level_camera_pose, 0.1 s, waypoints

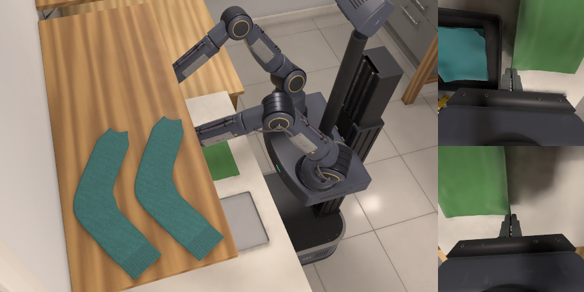R -141 1401 1081, 2 100 -7, -95 0 -30, 2. L -69 1399 845, -1 100 3, 95 0 31, 2. Base. Camera 1466, 3 82 57, 100 -3 0
R465850520502600493405500470002 L483850461499600503595500531002 B500500500

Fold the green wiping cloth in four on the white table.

R467848521502600493405500470000 L485847463500600503595499531000
